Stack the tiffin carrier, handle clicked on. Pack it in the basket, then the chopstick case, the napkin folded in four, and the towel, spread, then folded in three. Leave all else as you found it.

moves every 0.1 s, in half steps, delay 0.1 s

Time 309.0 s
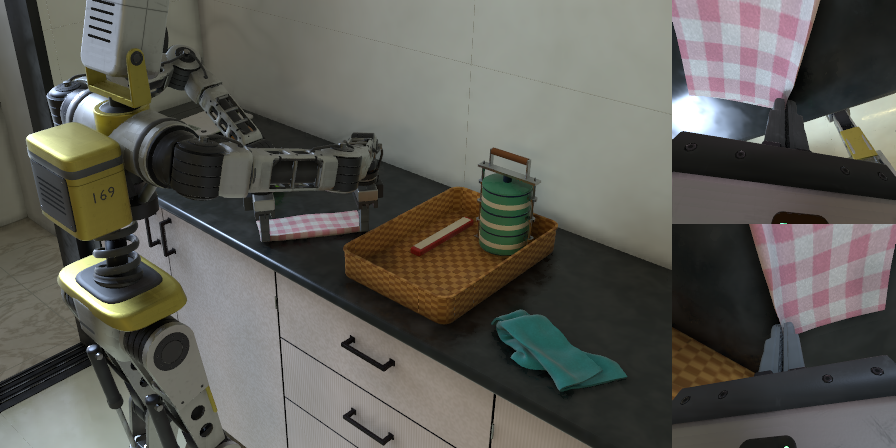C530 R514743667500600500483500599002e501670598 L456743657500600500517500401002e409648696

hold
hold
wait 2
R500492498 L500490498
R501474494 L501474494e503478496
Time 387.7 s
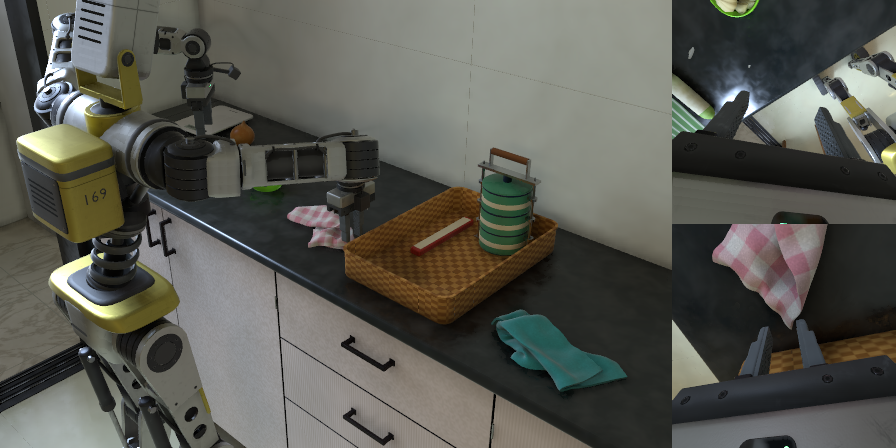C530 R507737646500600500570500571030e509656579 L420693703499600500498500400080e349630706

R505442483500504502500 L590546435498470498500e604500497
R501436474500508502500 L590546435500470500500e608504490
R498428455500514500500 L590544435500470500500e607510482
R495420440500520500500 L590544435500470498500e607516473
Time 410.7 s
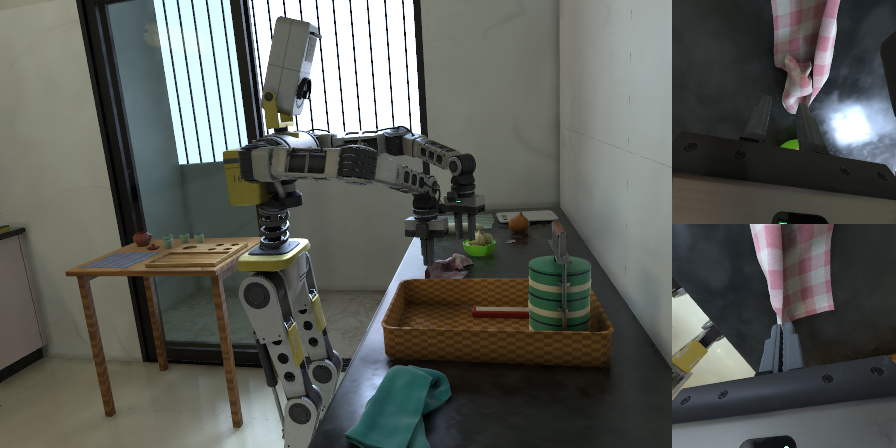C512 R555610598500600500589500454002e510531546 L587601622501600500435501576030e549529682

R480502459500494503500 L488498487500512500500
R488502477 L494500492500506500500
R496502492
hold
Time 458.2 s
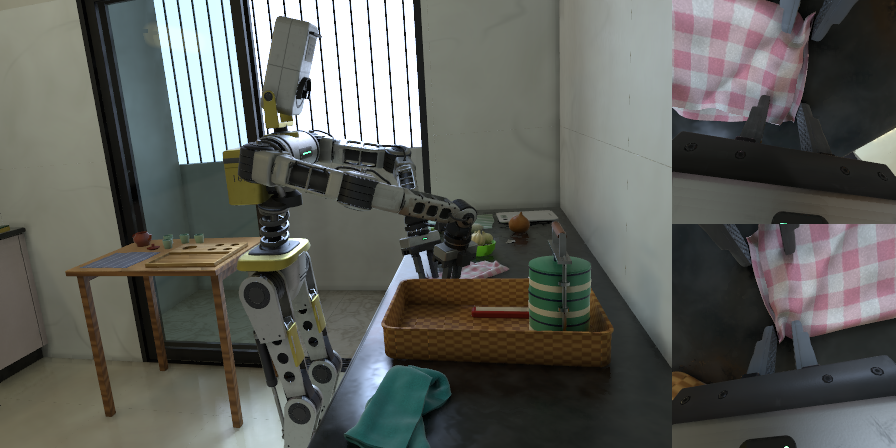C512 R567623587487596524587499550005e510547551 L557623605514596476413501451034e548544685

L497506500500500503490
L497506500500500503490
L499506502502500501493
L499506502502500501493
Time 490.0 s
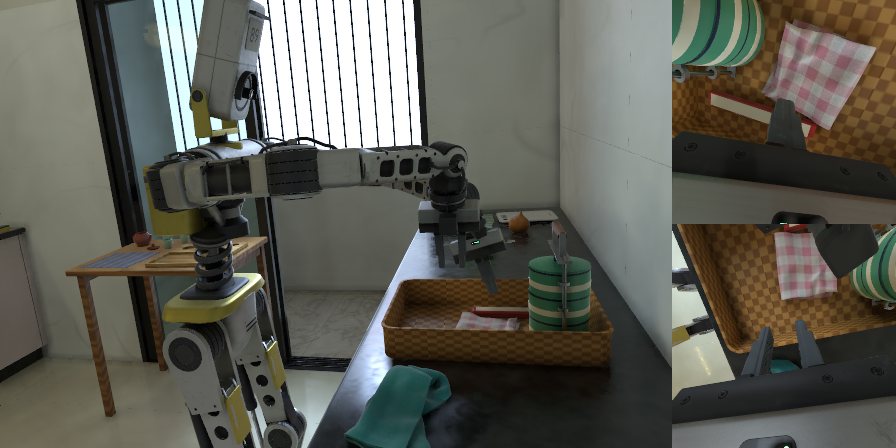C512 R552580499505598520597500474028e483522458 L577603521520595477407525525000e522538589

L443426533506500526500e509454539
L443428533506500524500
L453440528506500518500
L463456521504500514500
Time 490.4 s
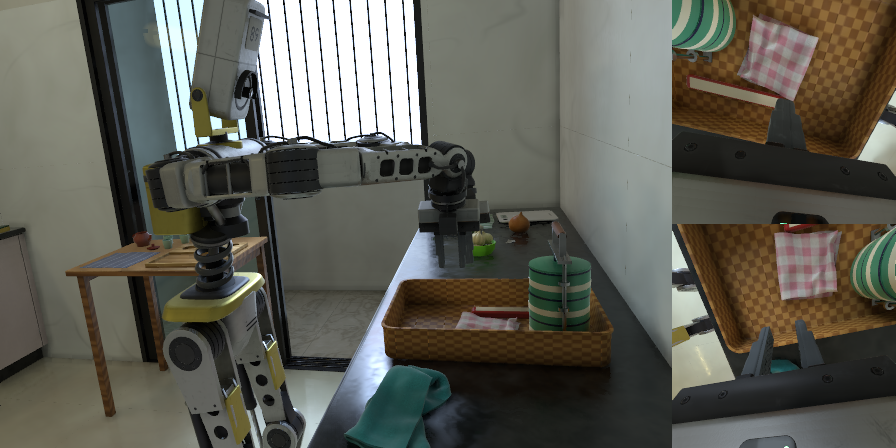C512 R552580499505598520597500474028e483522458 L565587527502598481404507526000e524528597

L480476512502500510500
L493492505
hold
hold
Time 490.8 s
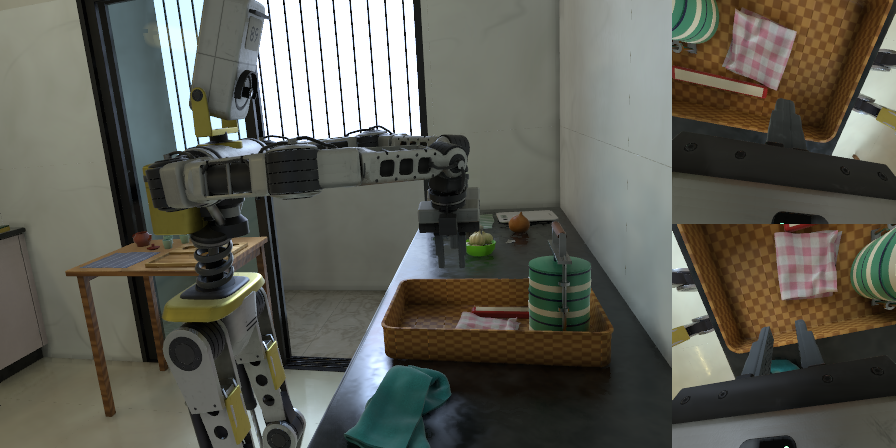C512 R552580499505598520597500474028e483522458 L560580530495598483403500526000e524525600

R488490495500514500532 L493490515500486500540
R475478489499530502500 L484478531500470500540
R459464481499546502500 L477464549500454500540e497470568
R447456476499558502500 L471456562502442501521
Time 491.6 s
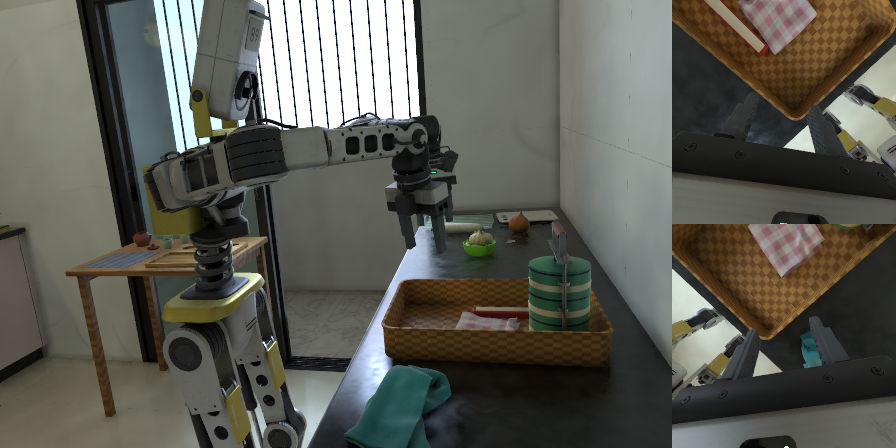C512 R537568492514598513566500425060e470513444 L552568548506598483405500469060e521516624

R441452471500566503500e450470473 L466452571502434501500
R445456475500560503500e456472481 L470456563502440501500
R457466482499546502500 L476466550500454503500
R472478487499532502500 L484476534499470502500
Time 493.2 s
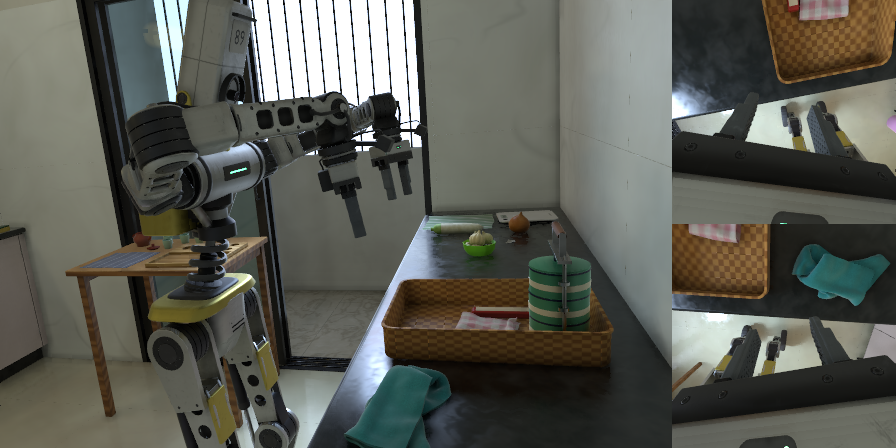C512 R503554479517599500500500400060e439504437 L533554560513599489436500423060e510509637

L498500499 B445503433
R497498500 B440504428
B438504426
B438504426
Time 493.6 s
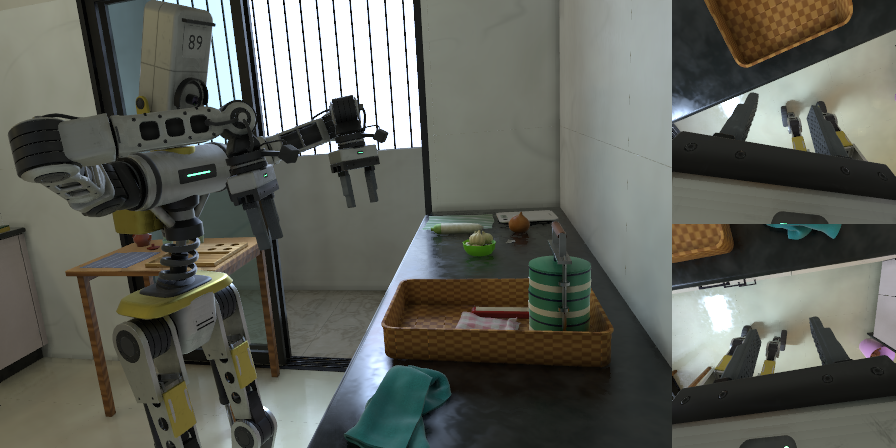C512 R457554472517599497477501403060e380504448 L505554544510599486420500441060e500509624

L502500501 B440504428
B444504432
B450503439
B457503448
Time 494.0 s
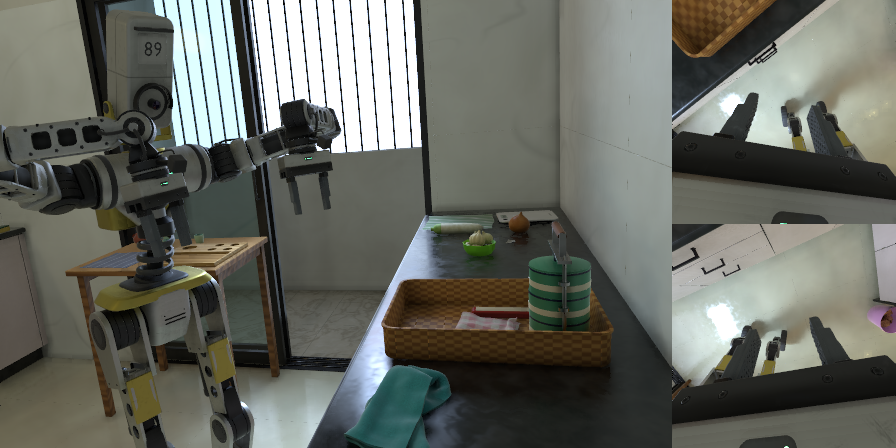C512 R415554476516598493457501410060e336504468 L477554537507599485409500458060e489509615

B466502459
L504502501 B476501471
R506502500 B487500484
L504502501 B498500493
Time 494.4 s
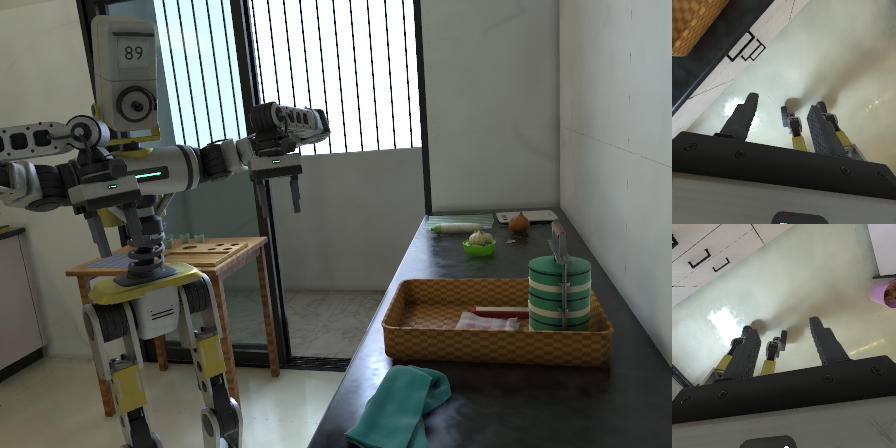C512 R397554481515598491449500414060e317504480 L465554536506599484406500467060e484509613

B508500492
B516499483
B523499472
L497500495 B531499462
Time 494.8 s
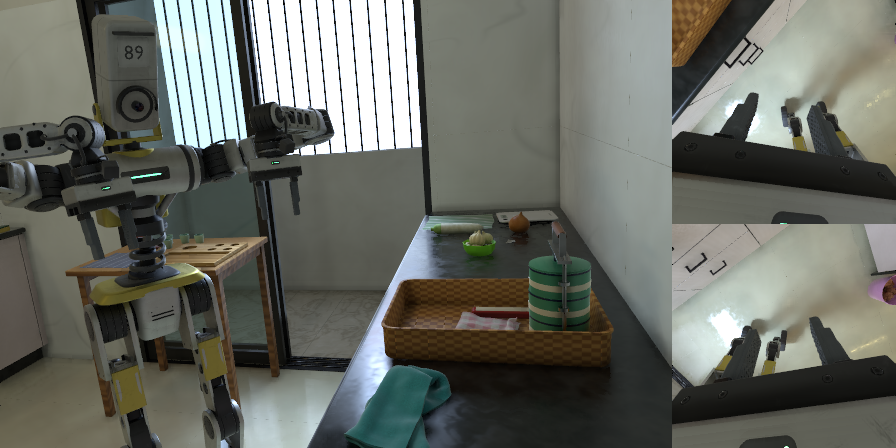C512 R397554476515598491446500416060e317504479 L466554529505599483404500471060e487509607

B539498453
R500502497 B545498445
B551497438
B556496432
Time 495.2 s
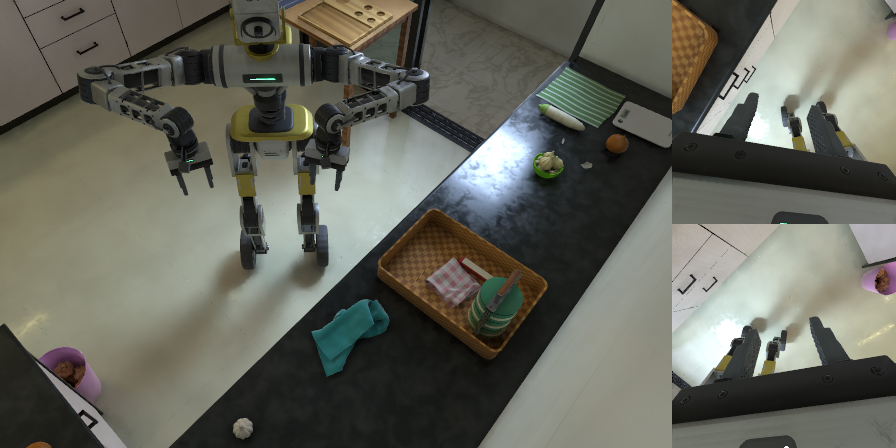C554 R407771473507598484407500463060e344721522 L494771476494599484405500531060e556726532

L499500498 B560496428
B563496424
L498500500 B565495421
B565495420
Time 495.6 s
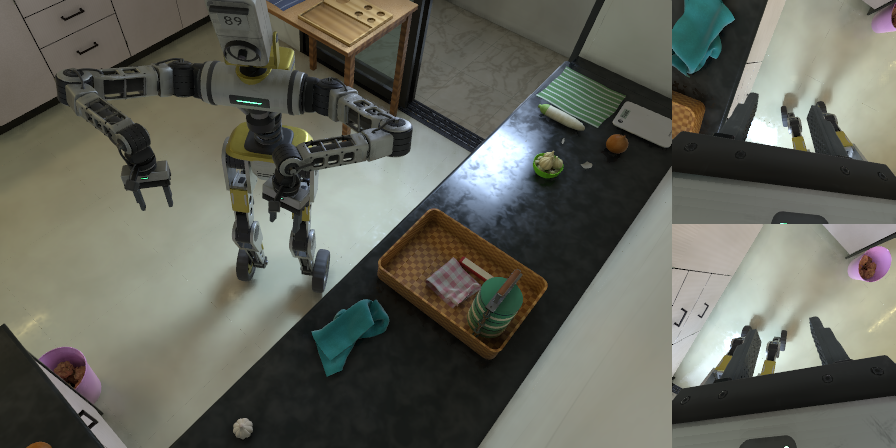C554 R380771459503598483401500484060e330721520 L466771442491599486414500552060e540726483

R498500501 B565495421
B564495423
B562496425
B558496429
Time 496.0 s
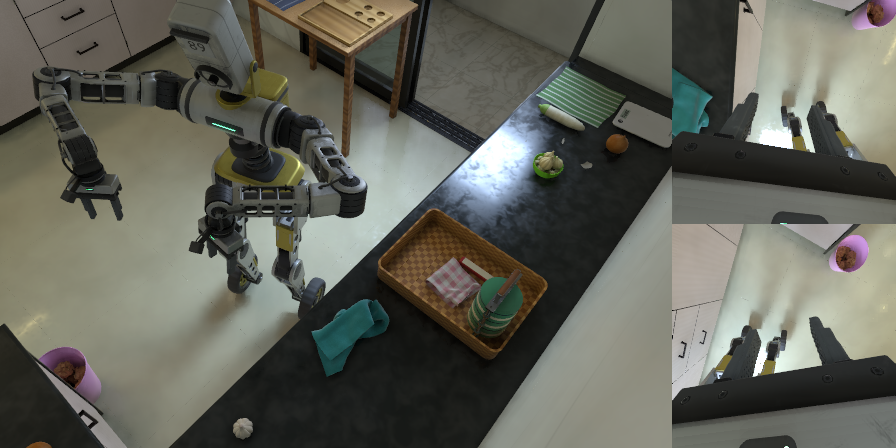C554 R349771450499599483400500508060e315721522 L428771413488599488429500571060e509726435

B554497435
B548497442
B542498449
B535499457
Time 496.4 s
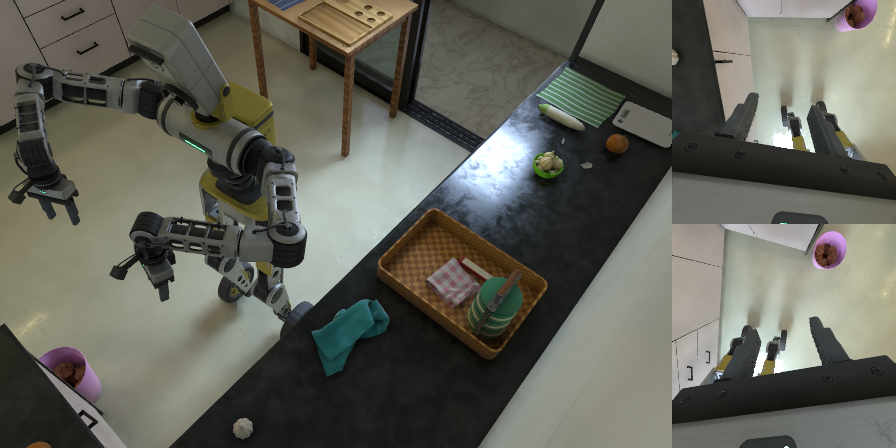C554 R323771448496599483404501527060e303721525 L393771397486599491444500583060e476726402

R502498500 B528499466
L504500501 B520499475
B512500486
R502500499 L504498501
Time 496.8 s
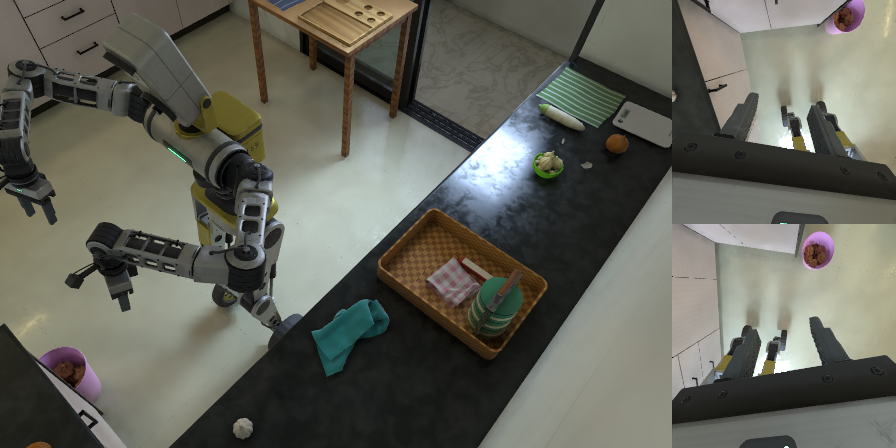C554 R310771449494599484407501537060e296721529 L375771392485599492452500588060e454726386

hold
R502498500
hold
hold
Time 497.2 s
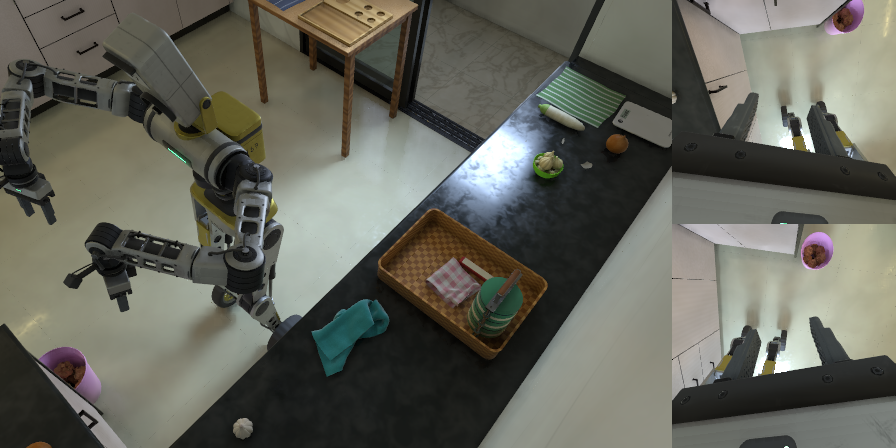C554 R310771449494598484407500536060e297721528 L376771392485599492452500588060e455726386

hold
hold
B500500501
B501500504
B502500511
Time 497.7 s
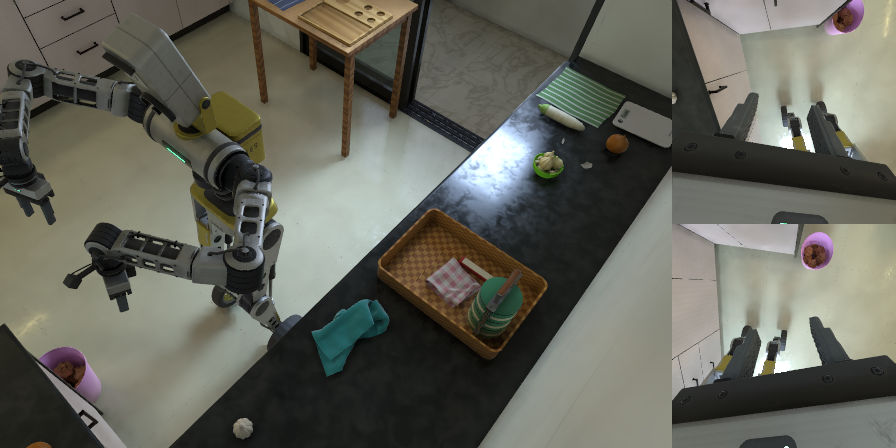C554 R310771449494599484407500536060e297721528 L376771392485599492452500588060e455726386

B503500518
B504500525
B505500531
R500500498 L502500499 B506500538
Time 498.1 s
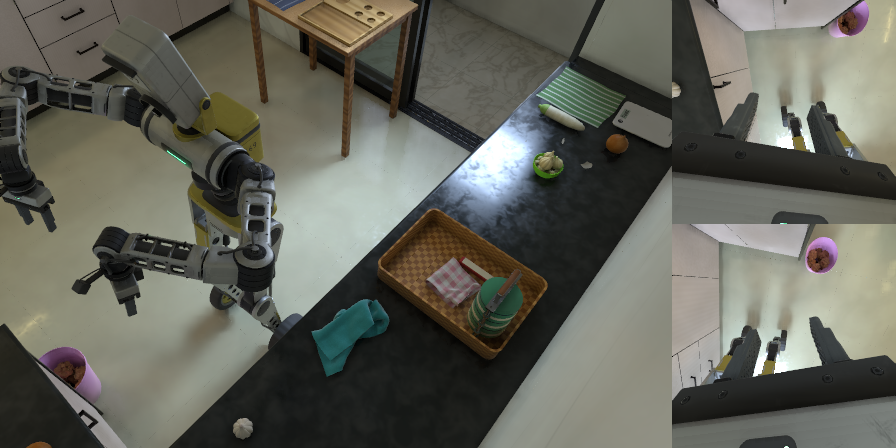C554 R313771441495598483405500530060e295721521 L382771388486599491447500585060e460726387

B506500544
B507501550
B509501555
B510500560
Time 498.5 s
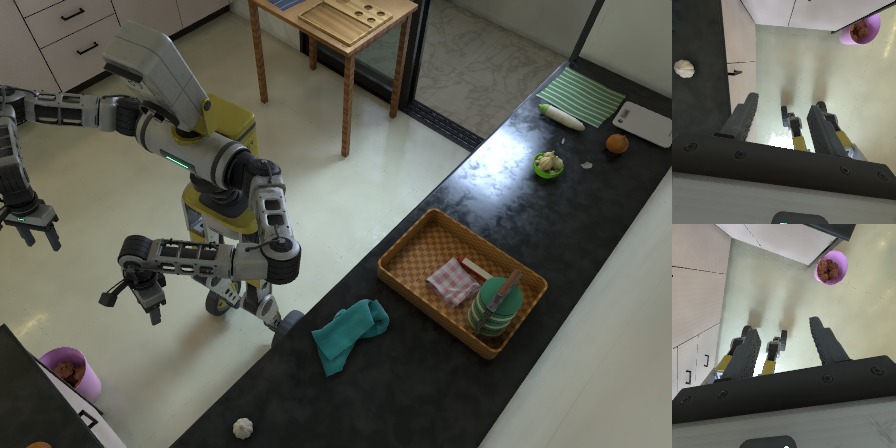C554 R323771422498599483401500515060e291721496 L399771381487599489434500575060e478726393

R500500498 B510500565
B511501569
L502500500 B511501573
R502500499 B512501576
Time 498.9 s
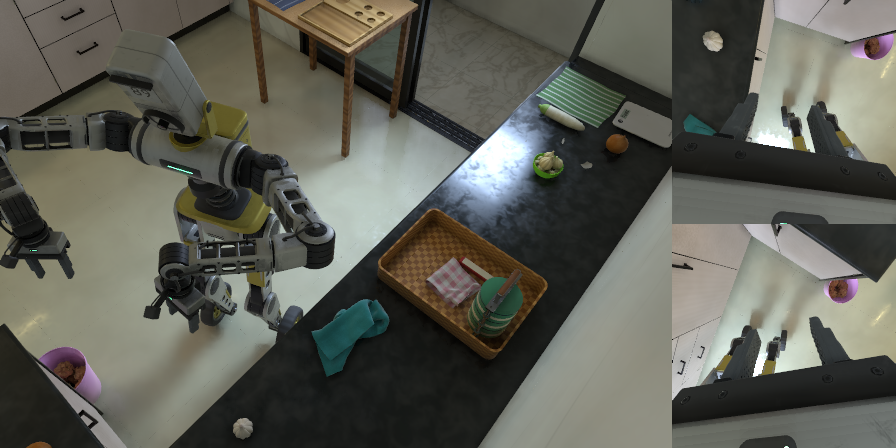C554 R339771400501599483400500494060e293721466 L422771376490599486420500559060e497726404

B512501578
B513501580
B513501582
L502500500 B513501584
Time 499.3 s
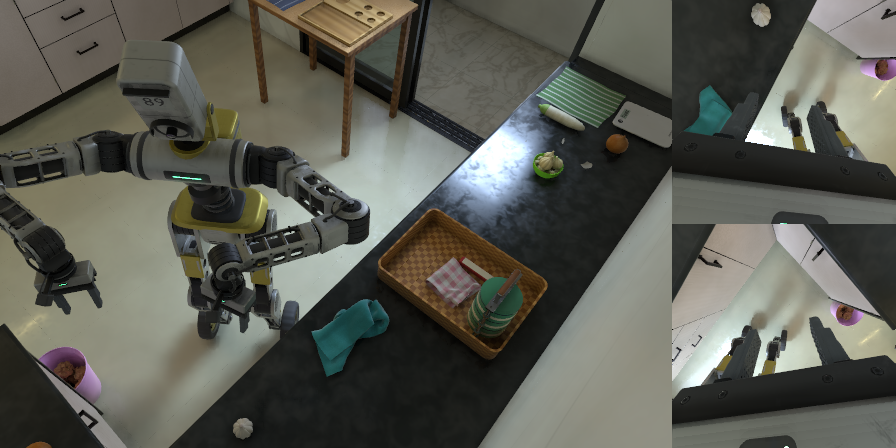C554 R360771382505599484404500473060e300721441 L447771376493599484409500541060e511726417

B513501584
B513501584
B513501583
B512501581
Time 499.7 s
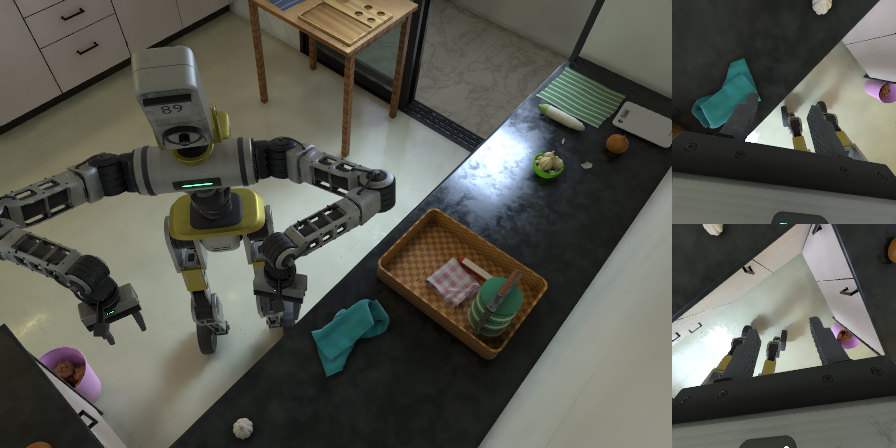C554 R390771367509599486414500449060e316721408 L475771383497599483401500517060e527726439

B512501579
B512501577
B512501575
B511501571
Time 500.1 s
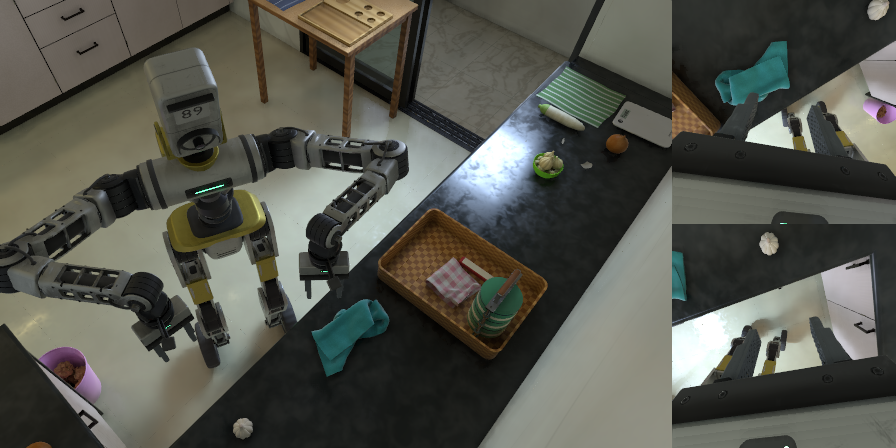C554 R420771360512599488429500430060e339721383 L499771396501599483400500493060e536726463

B510500567
L498500500 B510500562
R498500500 B509500558
B508501552
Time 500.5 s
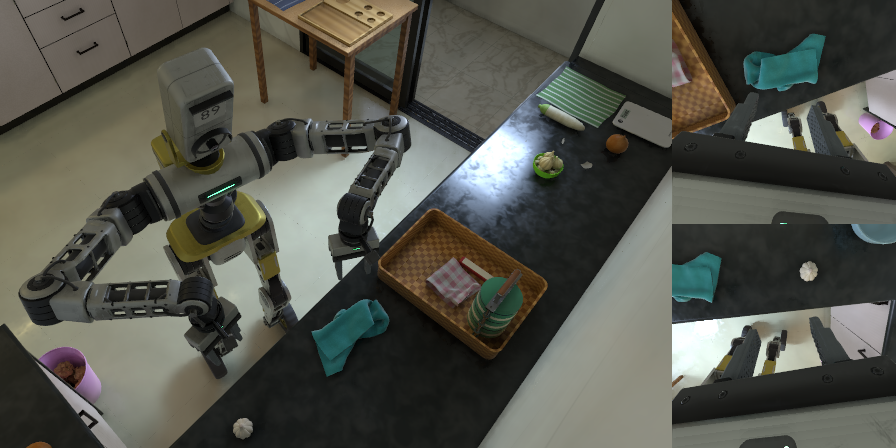C554 R446771360514599491444500417060e363721365 L516771411504599483404500473060e539726485

B507501547
B507500541
R498500500 B506500535
L499500498 B504500528
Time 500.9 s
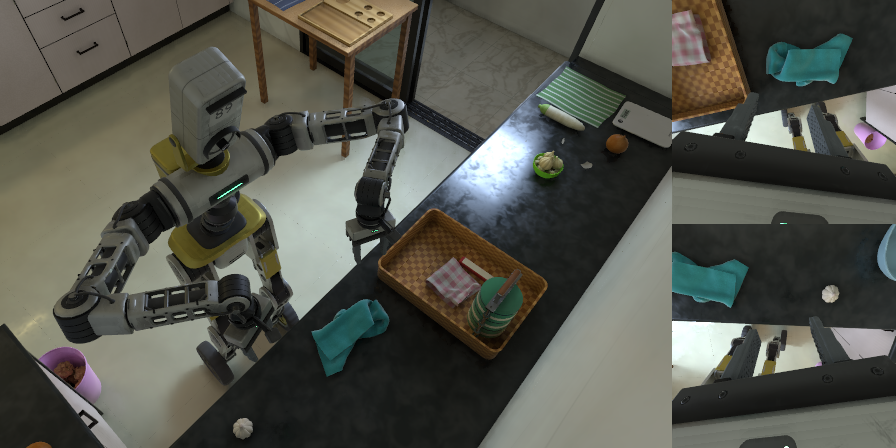C554 R464771363515599493456500410060e382721356 L527771423507599484408500460060e539726500

B503500521
B502500514
R498500500 L499500498 B501500508
hold
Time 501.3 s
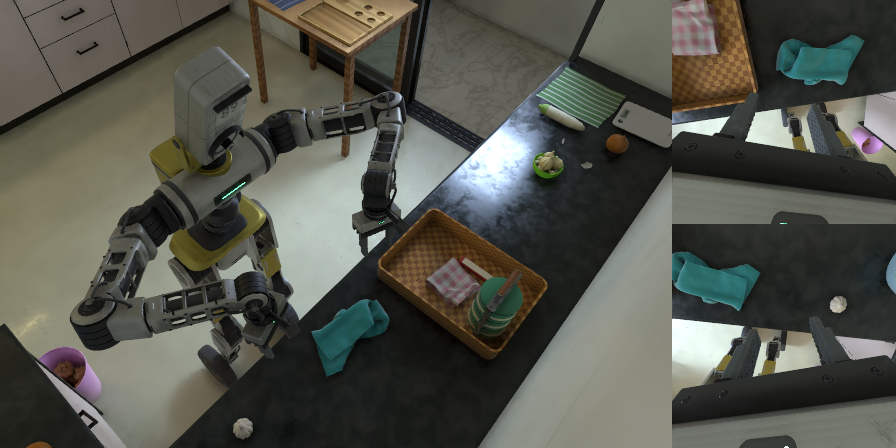C554 R471771365516599494461500408060e391721353 L530771428508599485411500455060e538726507

hold
hold
hold
R496504493500488502474 L496506493502514500474
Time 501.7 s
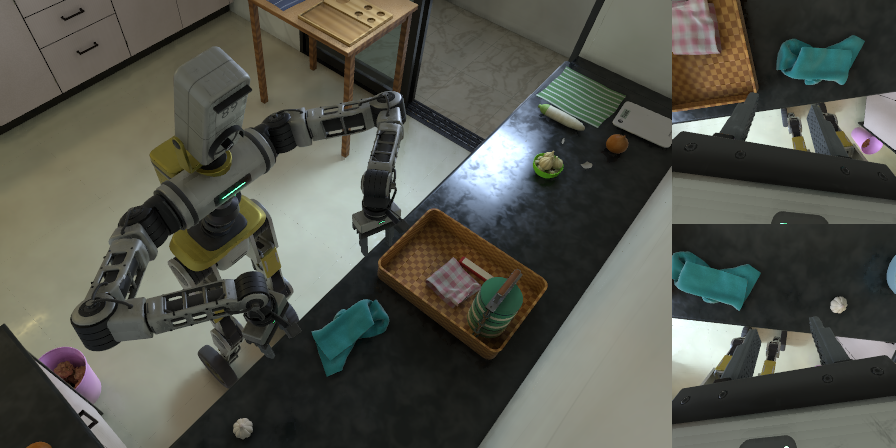C554 R471771365516599494461500408060e392721353 L530771428508599485411500454060e538726507

R491508485499472504500 L489514485502528499500
R487514476499456506500 L483522475505544497500
R483520469498444508500 L479526468507558498500
R479522466498438508500 L476530463509566498500
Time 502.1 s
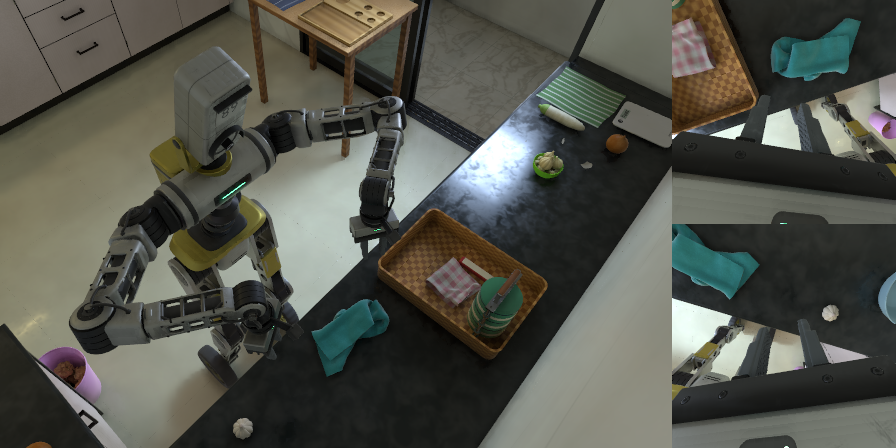C554 R469773361514599497485499401034e390723352 L527774425505599486402502479034e538727504

R478522464496434507500e486514497 L476530463509568498500e497508452
R478520462496432507500e488510497 L476530463507570498500e495508452
R478520464496432507500 L476532463507570498500e494512449
R478522464498432510500 L476534463507570498500
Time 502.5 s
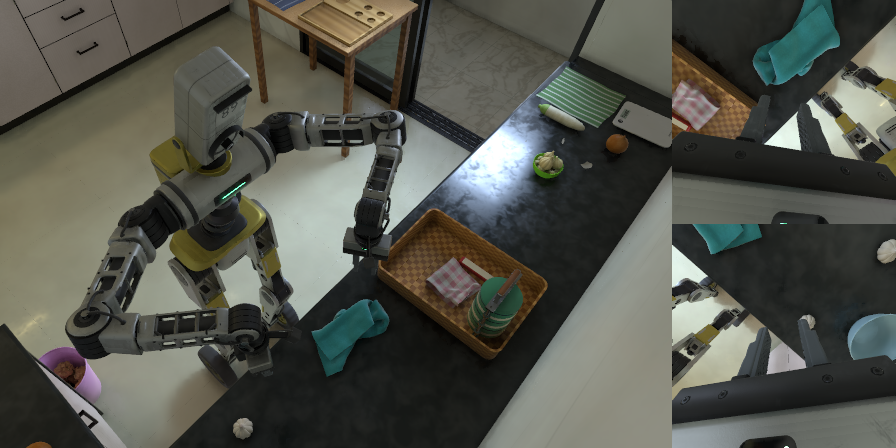C554 R464777353509600500535497406034e387727351 L522781416500600491405503530034e538729493

R478520464498434510500 L476534463507570498500
R479518466496438507500 L478532466507570498500
R481518469496444507500 L478534466505570497500
R485514476497456505500 L478536464503570497500e485516453
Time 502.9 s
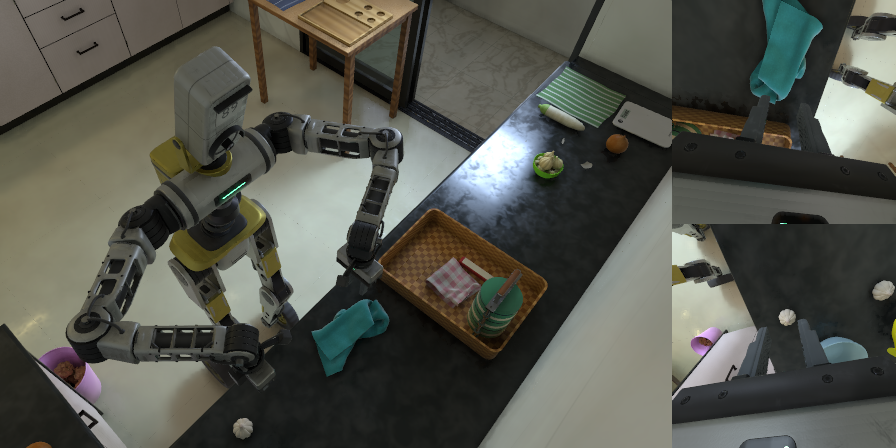C554 R460782345502600501574499433034e386730351 L517788409499600497433502575034e536734482

R492508484499470504500 L478538464503570497500e482512454
R496504493500486502500 L479540466502570499500
L479542466502570499500
L479542466500570498500
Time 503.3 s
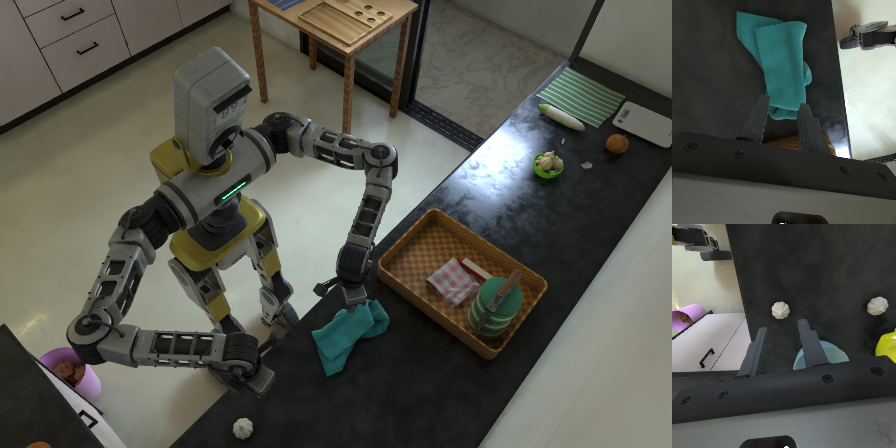C554 R458784343500600500585500448034e386732350 L512798400499600500487500599034e531739469

L479544466500570500500
L479544466500570500500
L479544466498570500500e478520466
L479546466498570500500e477520470
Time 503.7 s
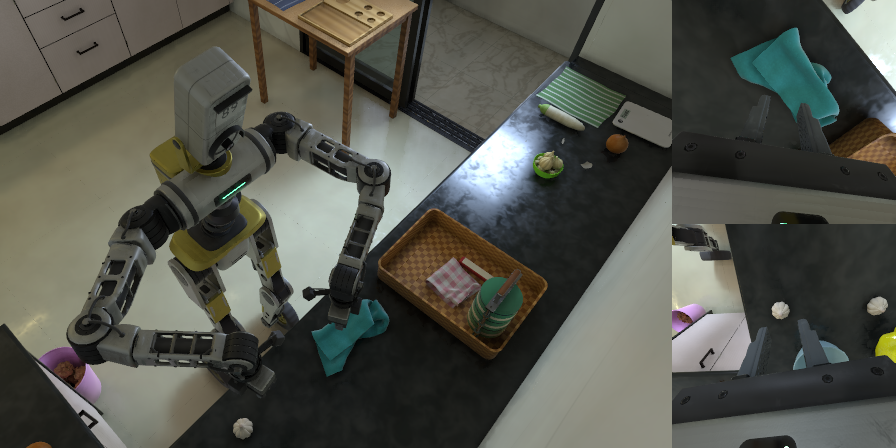C554 R458784343500600500585500448034e386732350 L507807393500600501533500594034e527744463

L479546466500570500500e472524464
L481542469500566500500
L484536471498558500500
L489526479498544500500
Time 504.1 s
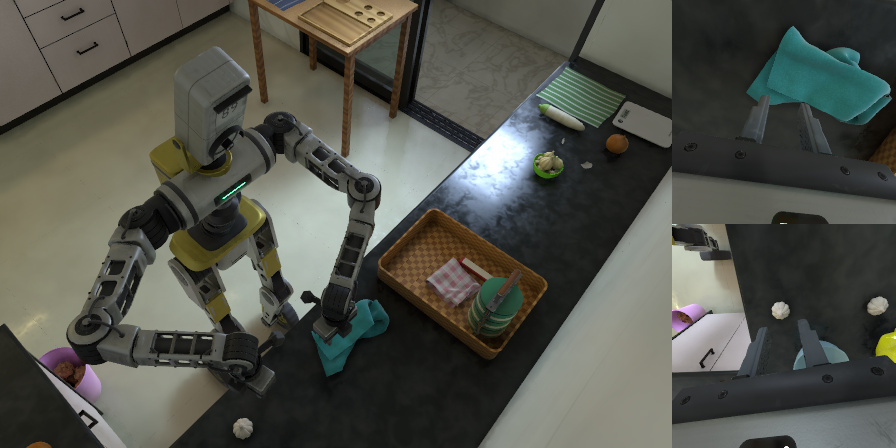C554 R458784343500600500585500448034e386732350 L503817385500600500578500563034e520750454

L491520485500530500500
L496510493500516500500
hold
R500500500
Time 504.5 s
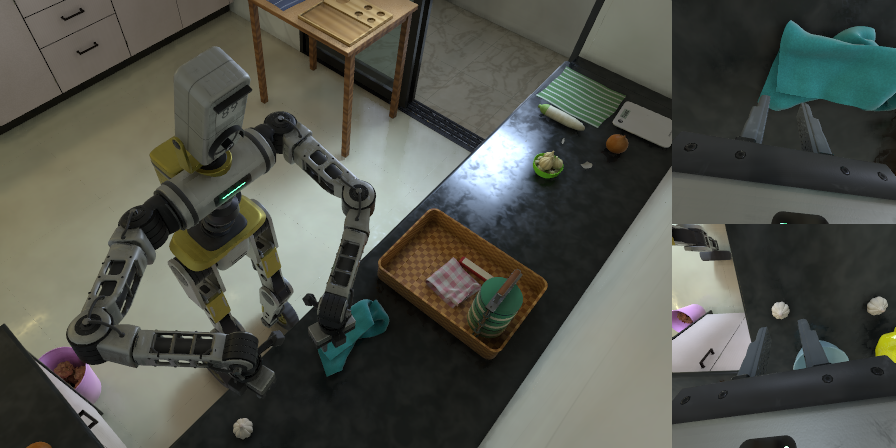C554 R458784343500600500585500448034e386732350 L502820384500600501586500551034e518752452

hold
L500504500500498500503
L496526499501490496500
L492548498503482495500
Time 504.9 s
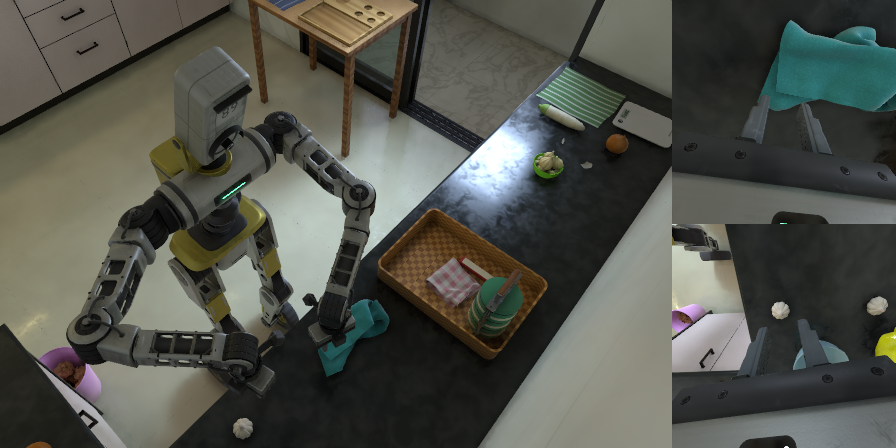C554 R458783343500600500585500448034e386732350 L501822384501600501584499554037e517753452

L492556498503482495495
L494552499501484494500
L496544501501490496500
L498538500500496498500e487514493
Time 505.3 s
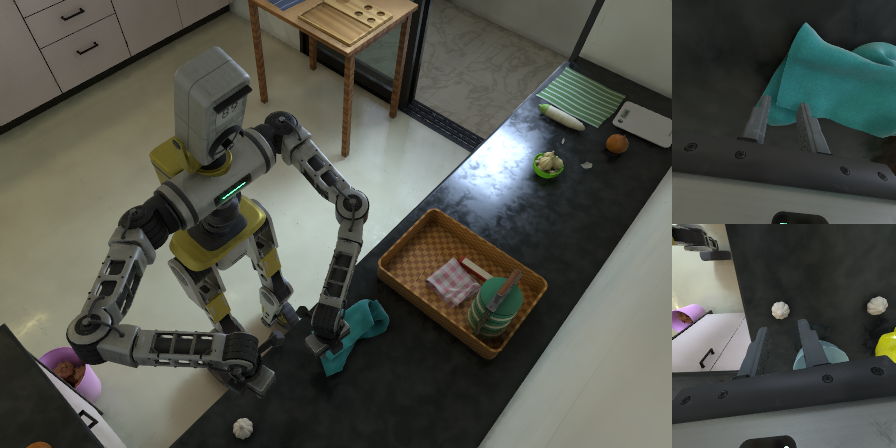C554 R458784343500600500585500448034e386732350 L500832383504600503578495562032e514758450

L500536500
L500532500
L500518500
L500506500
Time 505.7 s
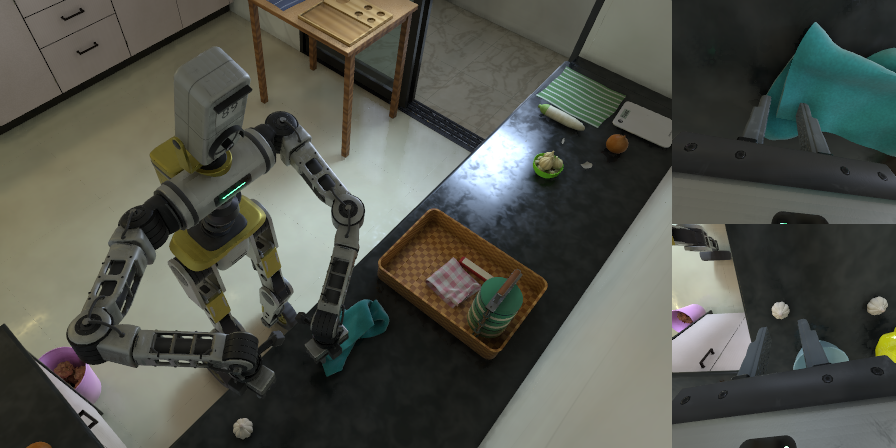C554 R458784343500600500585500448034e386732350 L500839383505600503577494563032e511762449

hold
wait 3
L500504500500500502490
L500504500500500502490
L500504500500500500490
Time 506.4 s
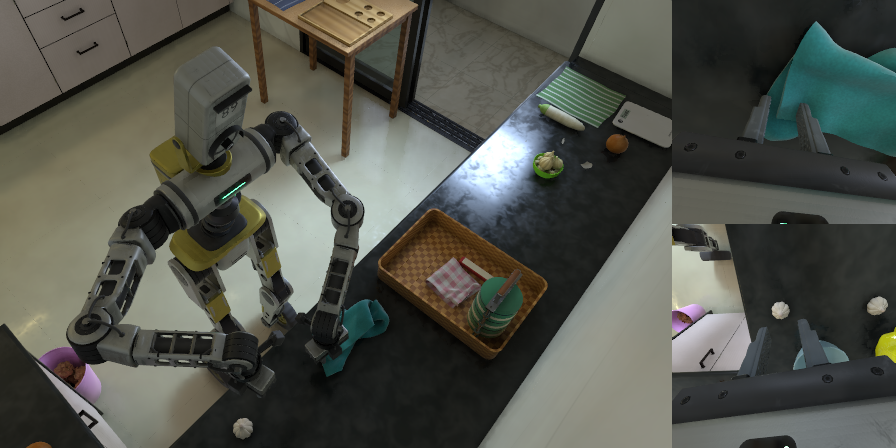C554 R458783343500600500585500448034e386732350 L500839383505600503577495563023e511762449

L498504500500500500490
L498502500500500502490
L500502502500500502493
L500504502500500500494
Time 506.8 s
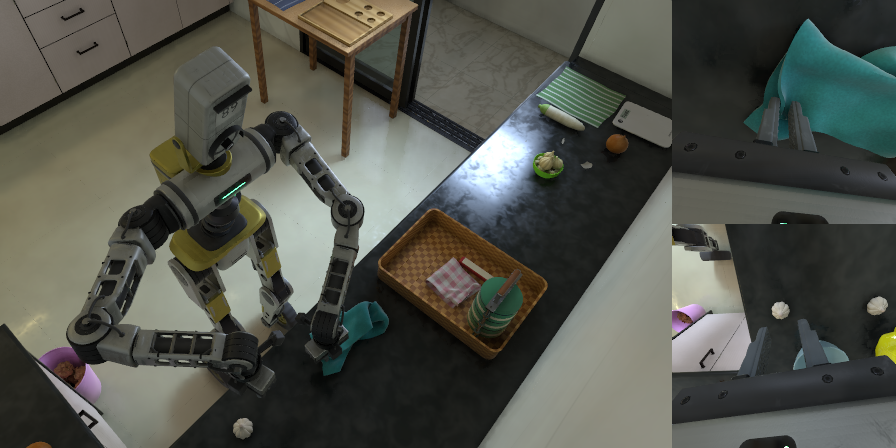C554 R458783343500600500585500448034e386732350 L500839383505600503577495563012e511762449

L500504500
hold
hold
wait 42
L500488500
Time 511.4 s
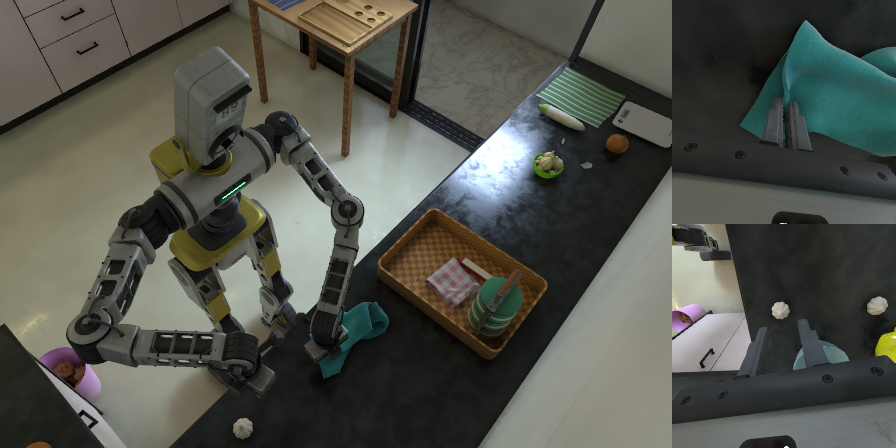C554 R458783343500600500585500448034e386732350 L500839383505600503577494563005e511762449

L500474502500498502500
L502464507500494502500
L501460513498492501500
L502458519497488503495
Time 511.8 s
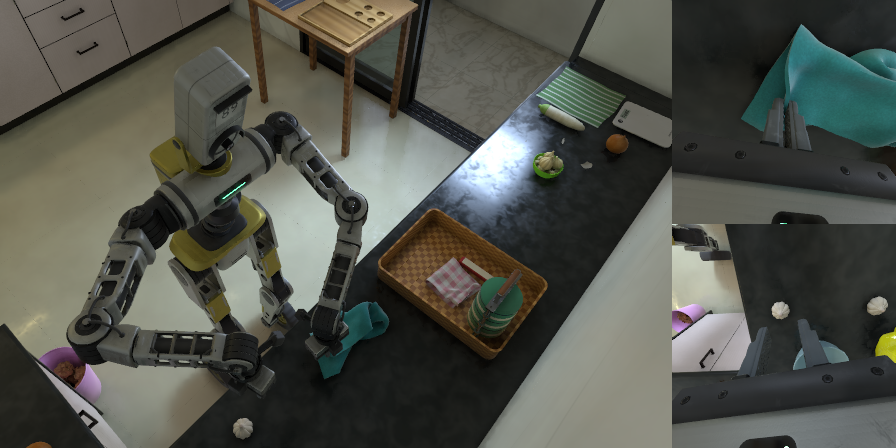C554 R458784343500600500585500448034e386732350 L500833384504600503576495565004e513759450

L502458525497484505500
L503462523497482505500e531474526
L502470519497484503500
L502482511
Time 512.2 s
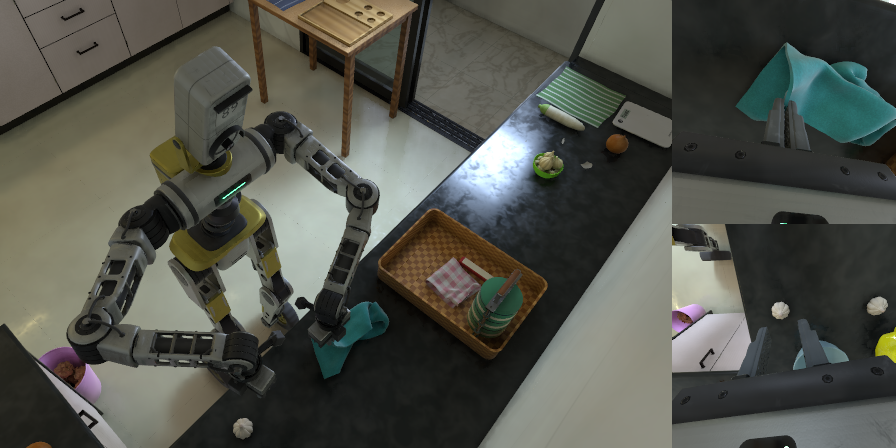C554 R458784343500600500585500448034e386732350 L500824390501600500567500574003e522753457

hold
L500500500
hold
hold
R518514511500488500500 L507492514500486500500
